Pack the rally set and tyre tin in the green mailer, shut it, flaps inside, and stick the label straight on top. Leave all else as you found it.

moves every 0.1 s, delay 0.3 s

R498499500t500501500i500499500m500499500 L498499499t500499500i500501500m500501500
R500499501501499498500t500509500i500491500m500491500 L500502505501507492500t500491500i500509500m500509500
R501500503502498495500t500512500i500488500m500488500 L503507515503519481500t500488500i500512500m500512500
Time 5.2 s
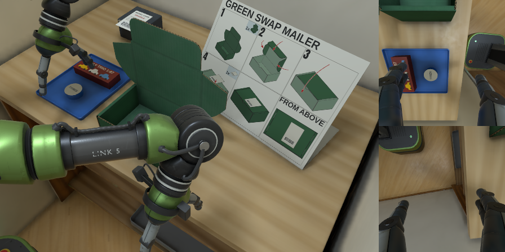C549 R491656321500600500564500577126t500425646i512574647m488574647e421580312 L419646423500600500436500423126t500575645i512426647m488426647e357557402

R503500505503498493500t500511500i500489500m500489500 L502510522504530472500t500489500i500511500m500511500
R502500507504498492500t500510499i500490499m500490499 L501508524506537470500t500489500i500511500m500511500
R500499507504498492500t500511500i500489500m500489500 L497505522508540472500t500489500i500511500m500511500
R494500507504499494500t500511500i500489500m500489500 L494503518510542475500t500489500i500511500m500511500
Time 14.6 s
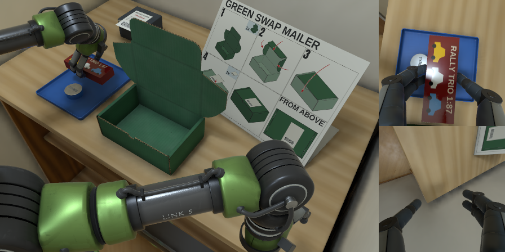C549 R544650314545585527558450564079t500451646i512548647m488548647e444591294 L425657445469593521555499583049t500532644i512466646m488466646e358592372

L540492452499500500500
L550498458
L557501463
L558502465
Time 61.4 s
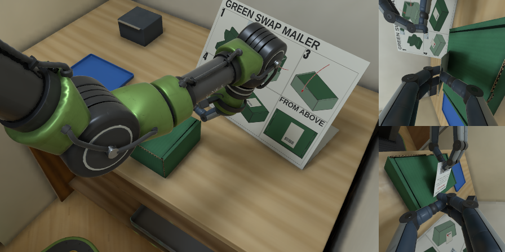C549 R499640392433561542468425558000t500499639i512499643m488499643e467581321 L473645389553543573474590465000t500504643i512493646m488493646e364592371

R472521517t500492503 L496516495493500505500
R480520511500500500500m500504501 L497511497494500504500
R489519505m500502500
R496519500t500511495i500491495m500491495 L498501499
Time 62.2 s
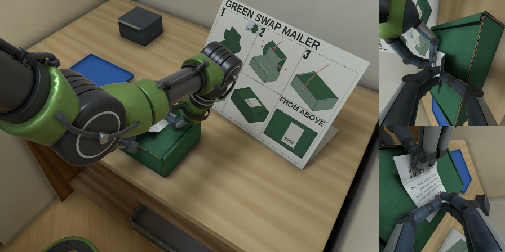C549 R484656401435561545476427564000t500494641i512503646m488503646e463581325 L470654385549554568468584456000t500504643i512494646m488493646e365592371

R494490498t500505498i500490496m500487494
R488487489t500502500i500493497m500490496
R483488479t500501501i500495498m500494498 Lt500482491i500522488m500520489
R484498478t500502500i500494497m500493497 L499497499t500494497i500508497m500507497
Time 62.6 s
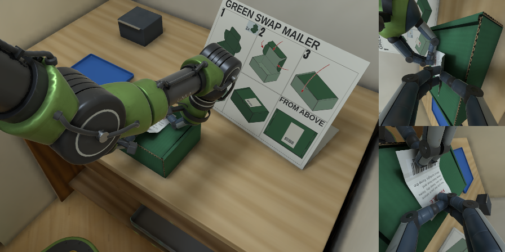C549 R484657401436562545475428565000t500501638i512500644m488502645e462581325 L470655385549554568468584456000t500504643i512494646m488493646e365592371

R489507485t500504499m500492496 L499497500501500500500t500501500i500499500m500499500
R495512494t500502500i500495498m500494497 L501497502t500502500i500498500m500498500
R498515498t500496502i500501500m500499499 L502499503501500500500t500503500i500497500m500497500
R499515499t500492504i500503501m500502501 L502499503501500499500t500504500i500496500m500496500
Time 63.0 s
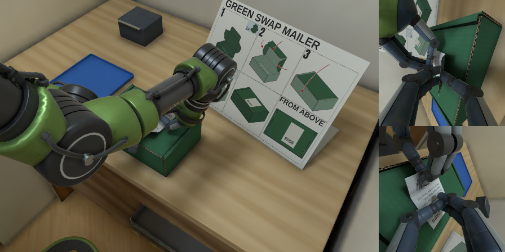C549 R480654396435562545475428564000t500500640i512500645m488501645e457585318 L470654385549555568468584456000t500505644i512493646m488493646e365592371

R499516498t500494503i500499500m500498500 L501498502t500505500i500495500m500496500
R498516498i500498499m500497499 L499499500t500506501m500496500
R498516499t500494503 L498500498t500506501
L498501497
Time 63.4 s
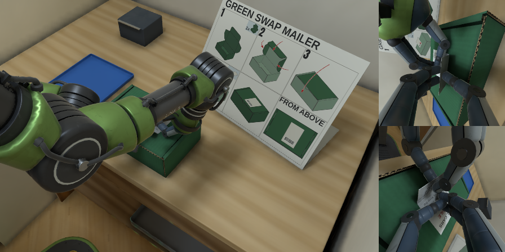C549 R479657394435561545476427564000t500501640i512502646m488503646e457585318 L471654386549554568468584457002t500509644i512490647m488490646e366591371

L498501497t500502500i500499500
L498500497499500501500
L497500496t500498499
L496500495t500497499
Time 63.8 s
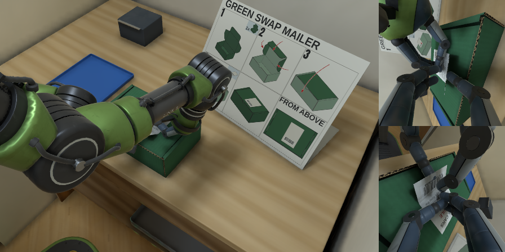C549 R479658394436563545474428565000t500503641i512504646m488507647e457585319 L470653385550553569469585457014t500518646i512487647m488486646e366591371

L496500494t500496499
L495499493
L495499493499500501500t500496498
L495499492t500496498
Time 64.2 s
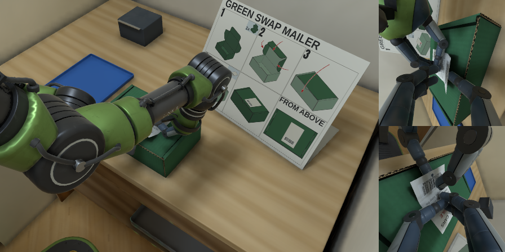C549 R479658394437563545474428565000t500503641i512504647m488507647e457585318 L469654384550553569469585457015t500519646i512486647m488486646e365592371

L494499491t500495497
L491498488498500501500t500495497
L489497484497500502500
L486497480t500494496
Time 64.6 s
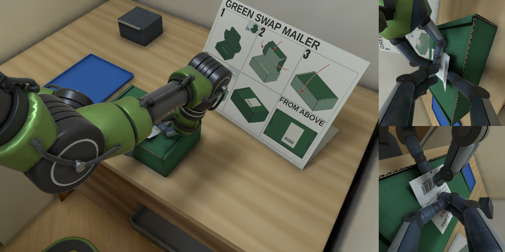C549 R479658394436563544474428565000t500503641i512504647m488507647e457585318 L469654383549554569469584457014t500518647i512486647m488486646e365592371

L484497477497500503500
L491498486t500499500
Lt500503502
hold
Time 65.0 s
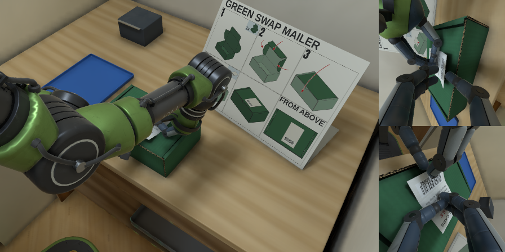C549 R479658394437563545474429565000t500503641i512504647m488508647e457585318 L465653378549556567468583455010t500513644i512486647m488486646e362592372

hold
hold
hold
hold
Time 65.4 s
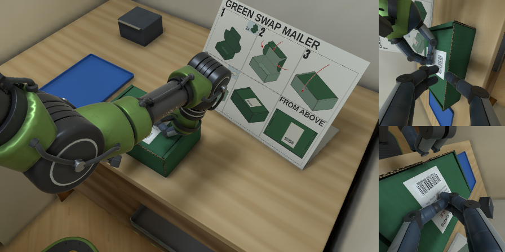C549 R479658394437564545474429565000t500503641i512504647m488508647e457585318 L463653375548557567467582454011t500514645i512486647m488486646e362592372

L502501503
L503502504
L504502504
hold
hold
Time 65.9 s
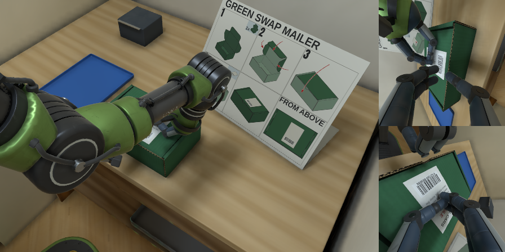C549 R479658394437564545474429565000t500503641i512504647m488508647e457585318 L463653375548557567467582454012t500515645i512486647m488486646e362592372

hold
R497499500 L485494506495500504500t500503500i500497500m500497500
R495486497 L469488511490499507500t500509500i500491500m500491500
R485484484 L457484522488499508500
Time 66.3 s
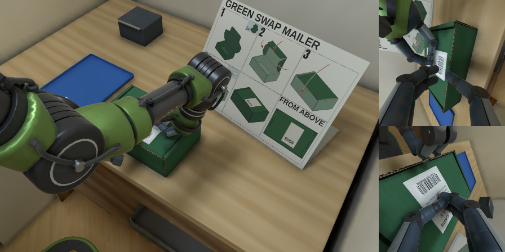C549 R479658394437564545474429565000t500503641i512504647m488508647e457585318 L464653376548557567467582454012t500515645i512486647m488486646e362592372

R477488471t500497502i500497499m500495498 L456485529489499507500t500503500i500497500m500496500
R476501469t500498501i500497498m500495498 L458486537492499506500t500508500i500492500m500492500
R485510480t500499501i500496498 L463486541494499504500t500515500i500485500m500484500
R494516492t500500501m500494497 L467487546496500504500t500523500i500477500m500477500
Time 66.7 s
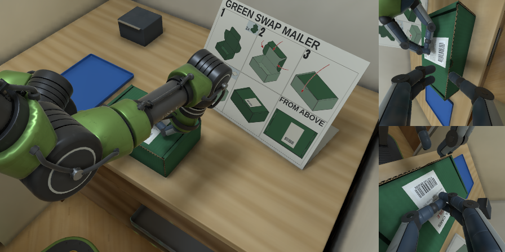C549 R477655392435562544475428565000t500499642i512502646m488503646e455587316 L454650381543567560461574445027t500523645i512479647m488479646e354592374

R500519498t500501500i500495498m500494497 L471488548496500503500t500520500i500479500m500479500
R501514500t500498501i500497499m500495498 L471488549496500504500t500513500
Rt500495502i500497499m500495498 L472488546497499503500
Ri500497499 L481492532498499503500
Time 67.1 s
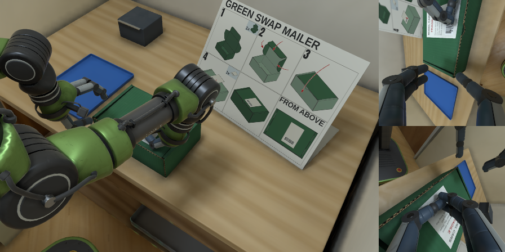C549 R472658385435561545476427564000t500501641i512502646m488504647e449589309 L440645397539575554457566439067t500543646i512459647m488458647e340590371

L492497517
Rt500494501
Ri500497498
Rt500493501
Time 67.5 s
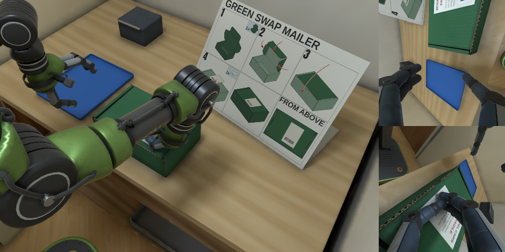C549 R472658385436562545475428564000t500501641i512503647m488505647e449589309 L432641409537578551455563436079t500549646i512452647m488452646e338589366

Ri500498499
hold
Rt500493502m500495499 L502500500500500500500
L503500500
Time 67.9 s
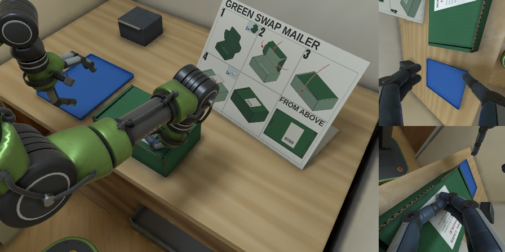C549 R472658385436562545475428565000t500501641i512503646m488505647e449589309 L432641409536578552455563436079t500549646i512452647m488452646e338589366

Rt500492502i500499499
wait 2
Rt500492502i500499500
hold
R501501499 L502499503
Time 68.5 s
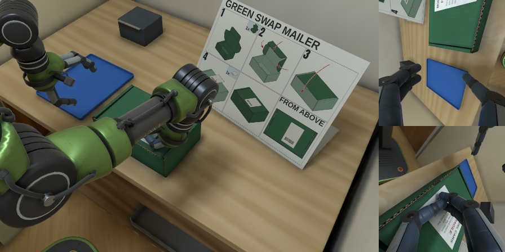C549 R472658385436563545475428565000t500501640i512503646m488505647e449589309 L432641409536578552455563436079t500549646i512452647m488452646e338589366

R501485499t500491502i500499500 L502496506501500499500
R509472495504499501500t500488503i500505501m500500499 L503492510
R524465489507500498500t500474505i500524504m500520503 L502490510502500499500
R537470480510500495500t500460504i500542503m500535503 L500489510502500499500
R546476475511500493500t500460501i500540501m500537501 L498490509503500498500
R551481473512499492500i500529498m500531498 L499490510
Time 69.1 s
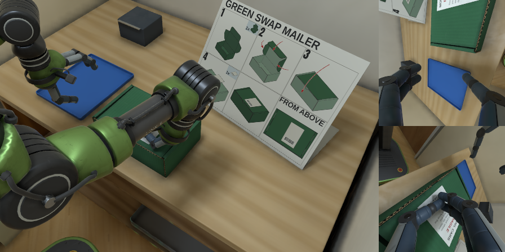C549 R473654385436562545475428564000t500495641i512502646m488502646e448590308 L433640412537577552456564437079t500549646i512452647m488452646e338589366

R553483474512499492500t500488499 L500490511502500499500
R554484474512500491500t500497500i500506498m500509498 L501490512502500499500
R554484475512500491500 L501491511502500499500
R543487478510500493500i500500499 L500492508502500499500
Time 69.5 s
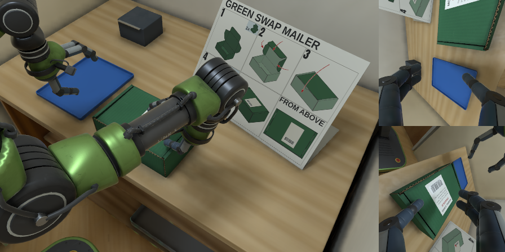C549 R490644376441560553468421553077t500450645i512547649m488543648e450590303 L433636416538575554457566439079t500549646i512452647m488452646e339589365

R525492486506500495500t500501500i500499499 L499495504
hold
hold
Rt500501501i500499500m500499500
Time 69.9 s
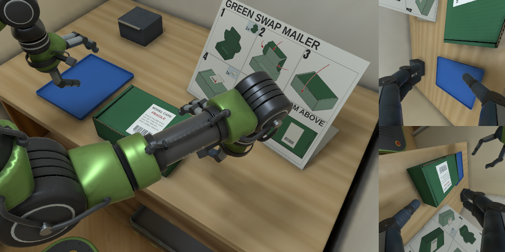C549 R508639369446557561461418542083t500449645i512550647m488549647e455589302 L433633419539574555457568440079t500549646i512452647m488452646e340590364

hold
hold
hold
R499499499 L498499498
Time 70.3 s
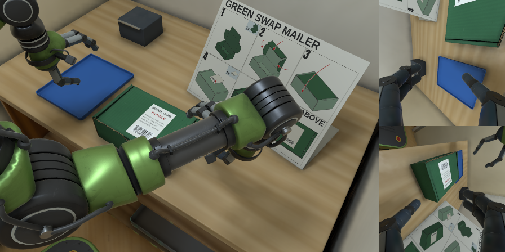C549 R509639368447558562460418542081t500450645i512548647m488548647e454589302 L433633420539573556457568440079t500549646i512452647m488452646e340590364

L497499498
hold
hold
hold
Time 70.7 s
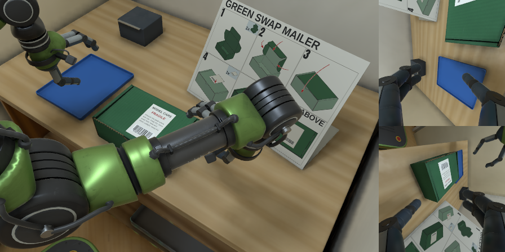C549 R509639368447558562460418542080t500450646i512548647m488548647e454589302 L433633419539573556457568440079t500549646i512452647m488452646e340590364

hold
hold
hold
hold
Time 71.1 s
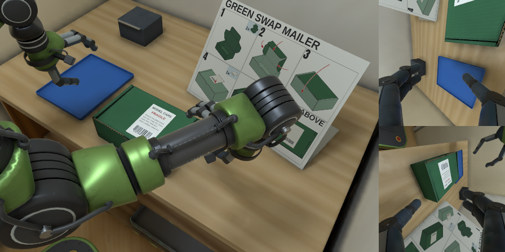C549 R509638368447558562460418542080t500450646i512548647m488548647e454589302 L433633419539573556457568440079t500549646i512452647m488452646e340589364

hold
hold
hold
hold
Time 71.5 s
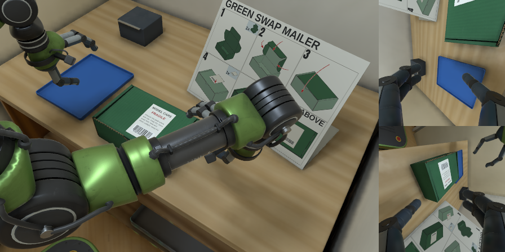C549 R509638368447558562460418542080t500450646i512548647m488548647e454589302 L433633419539573556457568440079t500549646i512452647m488452646e340590364

hold
hold
hold
hold
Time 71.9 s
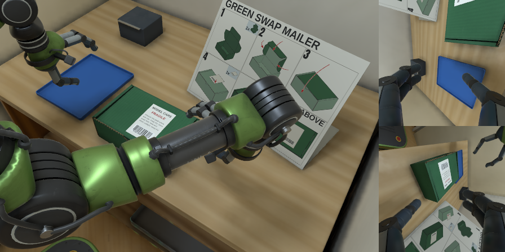C549 R509638368447558562460418542080t500450646i512548647m488548647e454589302 L433633419539573556457568440079t500549646i512452647m488452646e340590364

done
